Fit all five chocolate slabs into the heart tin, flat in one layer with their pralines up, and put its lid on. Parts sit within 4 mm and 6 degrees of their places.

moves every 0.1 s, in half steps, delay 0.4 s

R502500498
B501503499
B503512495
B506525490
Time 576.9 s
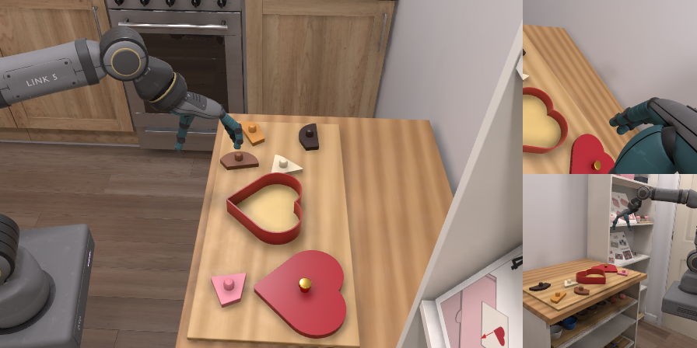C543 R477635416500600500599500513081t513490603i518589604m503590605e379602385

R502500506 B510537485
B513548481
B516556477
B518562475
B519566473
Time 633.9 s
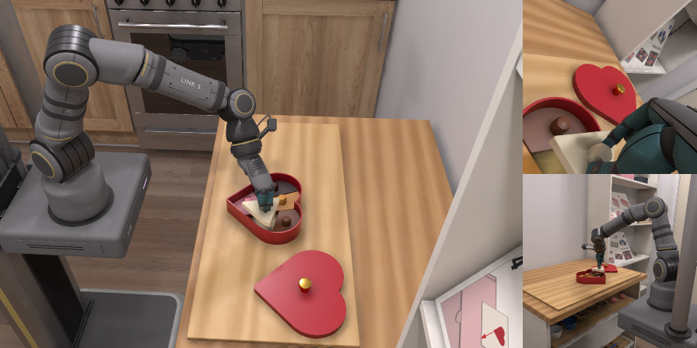C543 R501690432500600500539500408007t514526605i513555605m505538553e420608441

R496520504502496500500
R496528502
R498532498
R500532494
R502528494
R500526496
R500526498
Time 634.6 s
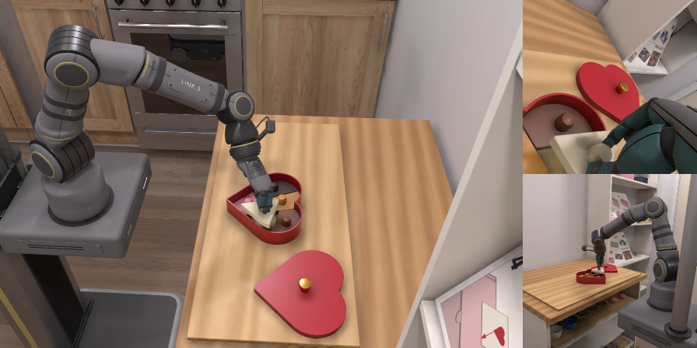C543 R501693433500600500540500408007t514526605i513555605m505538553e420608441

R500524500
R500520500
R500514500
R500510500500502500500
hold
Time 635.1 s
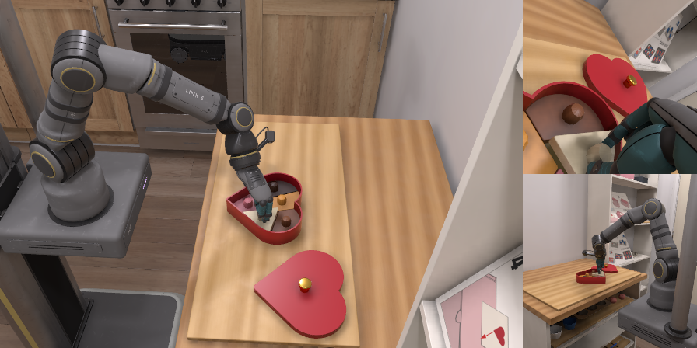C543 R501699432500600501540500408007t514526605i513555605m505538553e423609440

hold
hold
Rt500506498i501494498
R500498500t500501500i500499500
R500496500t500499500i500501500
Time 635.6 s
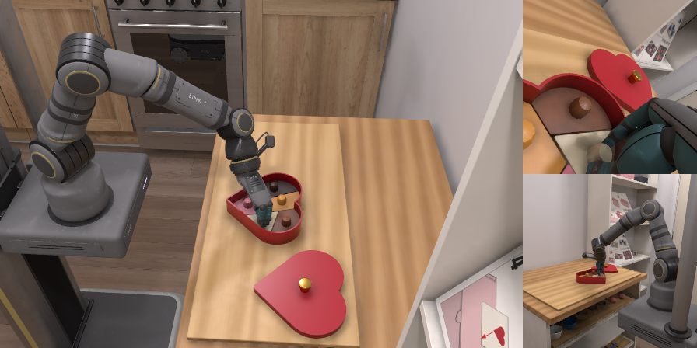C543 R501702432500600501540500408007t514526605i513555605m505538553e425610439

R500494500t500498500i500501500
R502490498t500498500i500502500
R502484498t500498500i500502500
R500470498
R500456498500498500500t500496500m500500501
R506444488500490500500t500492500i500506500m500499504
R511438476500480500500i500505500m500500505
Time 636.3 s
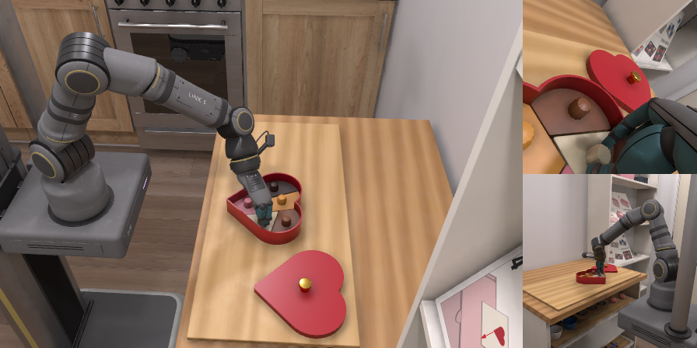C543 R501701432500600500540500408011t513524605i513557605m505538553e425610439

R521450459500466500500m500500505
R527466445500458500500m500500505
R534480431500452500500m500499504
R538486421500450500500
R540490417500448500500
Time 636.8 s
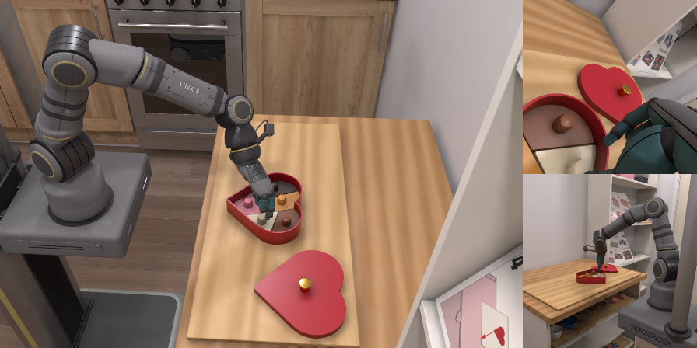C543 R502691430500600501545500411021t513516605i513563605m505537557e420608441

R542494415500448500500e507514444
R542500415498448500500e510522430
R542502415498450498500
R542508417500450498500
R540512417500450498500
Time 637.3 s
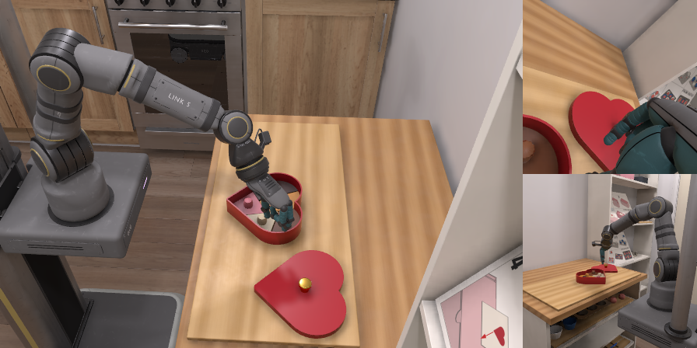C543 R509687416500600501573501432022t513515605i513563605m505536562e417607437

R538522423500448500500
R532528429500450498500
R527534443500456498500
R519532458500466498500
R511524476
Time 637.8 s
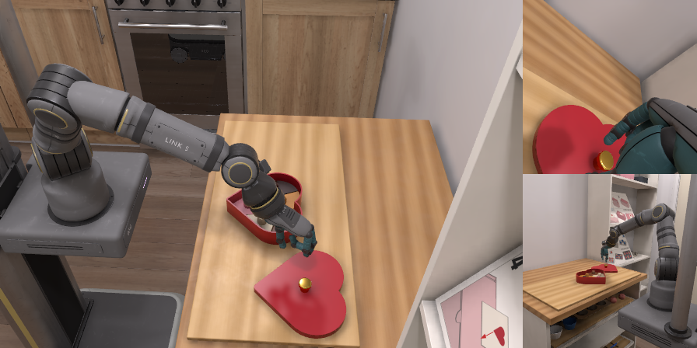C543 R518689399500600500592501462022t513515605i513563605m505536562e419614420

R506512490498490500500
hold
hold
R500500500500500500500
hold
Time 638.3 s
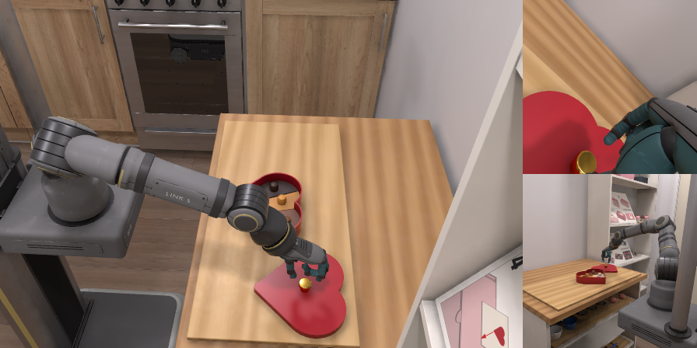C543 R522695389500600501599500486022t513515605i513563605m505536562e421627405

R500510500
R500526502
R500542502t500504500i500498500
R500544500t500508499i500493499m500500499
R500536500t500501500i500499500m500500501
R500520500m500500501
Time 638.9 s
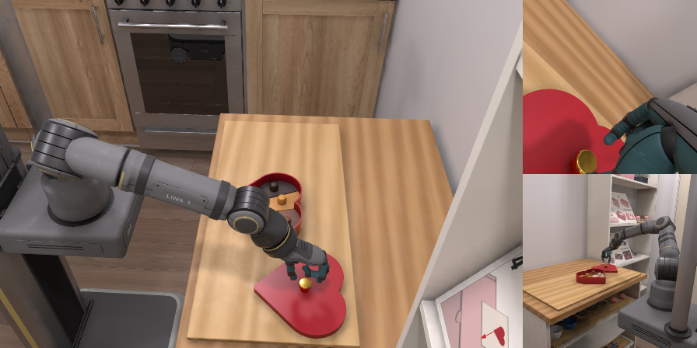C543 R522695389500600500599500487022t513515605i513563605m505536562e422628404

hold
hold
hold
Rt500506500i500495500
hold
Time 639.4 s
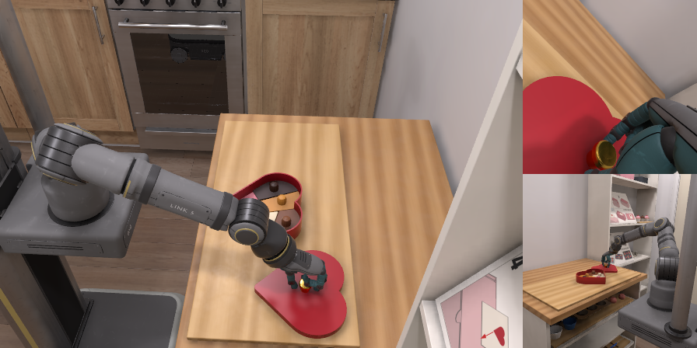C543 R522703389500600500599500487018t513518605i513561605m505536562e423630403

Rt500506500i500495500
Ri500495500
Rt500504499i500497499m500500499
Rt500509498i501492498m500500498
R500496500t500512497i501490497m500500497
R500490500m500500497
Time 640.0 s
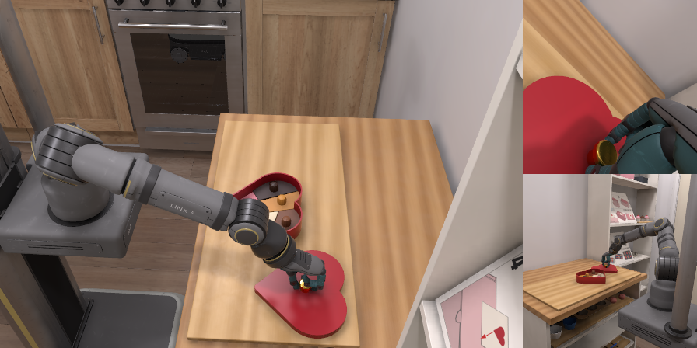C543 R522703389500600500599500487011t513523605i513557605m505536563e423630403

R500476500t501509497i501490497m500500497
R500456500m500500497e488492500
R498438508
R493428522m500500497
R487434546
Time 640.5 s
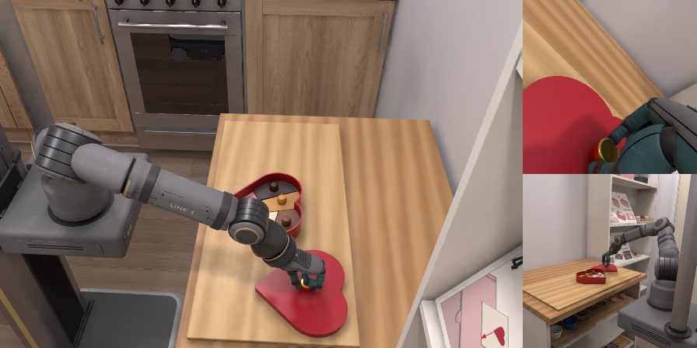C543 R522702389500600500599500487006t513527604i513554605m505536559e423630403

R478454571
R472472591m500500498
R465484607
R463490617
R461494621m500501499
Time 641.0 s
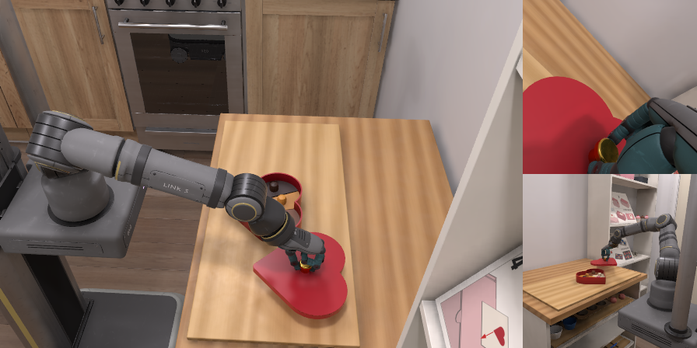C543 R521690393500600500599500487006t513527604i513554605m506537555e420625406

R461500621
R461506621e480460573
R463510617
R467514607
R472512589
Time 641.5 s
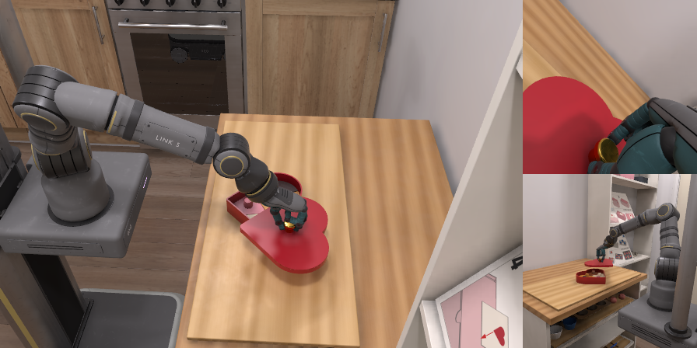C543 R514687416500600500599500487006t513527604i513554605m506537553e414613418

R480512569
R485508544
R493504524
hold
hold
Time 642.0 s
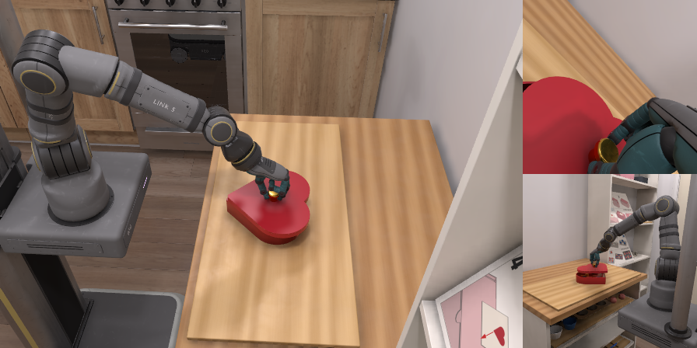C543 R506689438500600500599500487006t513527604i513554605m506538553e411606433

hold
R500506498502498496500
R496514498504496494500
R496518498
R498518500
R500518500
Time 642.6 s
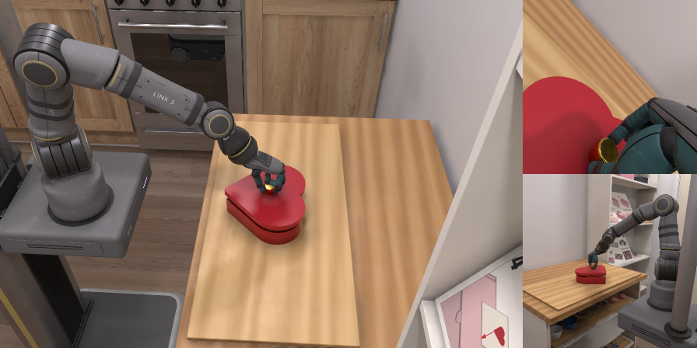C543 R505690443500600500599500487006t513527604i513554605m506538553e410605437

R500518500
R500516498
R500512498
hold
hold
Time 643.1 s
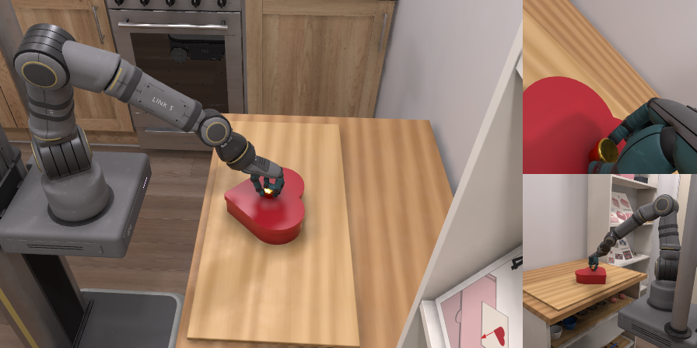C543 R504693443503600502599498489006t513527604i513554605m506538553e411605437

hold
Rt500506498i501493498
R502498500t500502500i500497500
R502496500t500499500i500501500
Rt500499500i500501500
R500494498t500499500i500502500
R500490498t500498500i500502500
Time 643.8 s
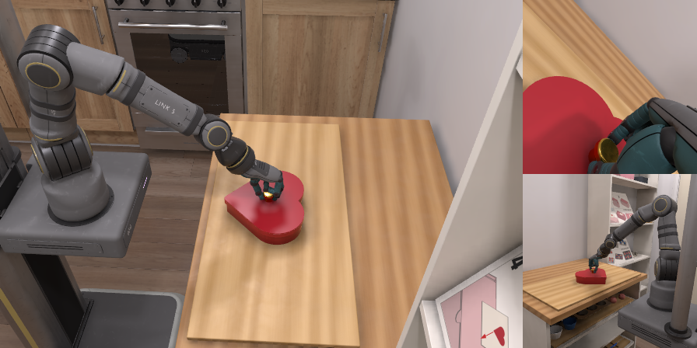C543 R504696443503600502599498489006t513527604i513554605m506538553e412606437

R500476498t500493500i500506500m500500501
R500460500t500490500i500508500m500499505
R496450500t500490500i500508500m500500505
R490450500t500496500i500502500m500500505
R486452500m500500505
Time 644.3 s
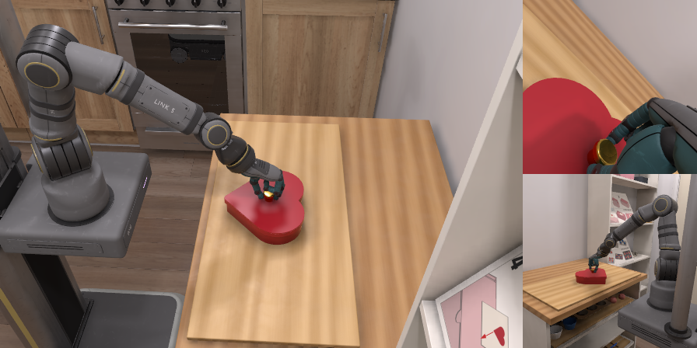C543 R504694443503600502599498489011t513524604i513557605m506538553e412605437

R486456500t500501500
R476456503
R462452505
R446442505
R438436506
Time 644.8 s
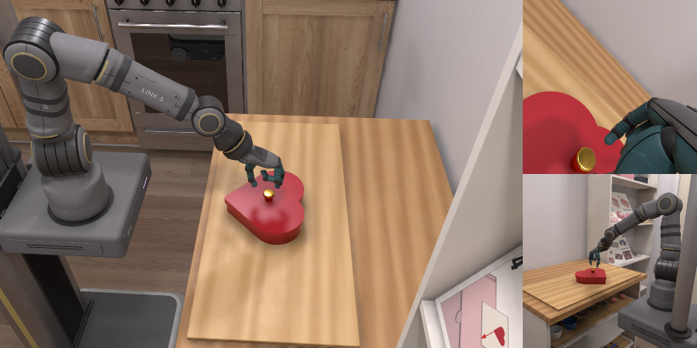C543 R503685443503600501599497489023t513515604i513564605m506537561e406604440

R434440506m500500501e416524426
R440452504e430528434
R460470503500500500500e455522453
hold
hold
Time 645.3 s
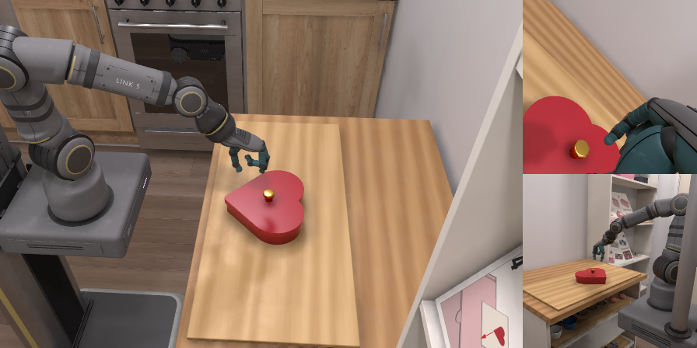C543 R494674444503600502599498489022t513515604i513563605m506537562e394604434

hold
hold
hold
hold
hold
R502502500
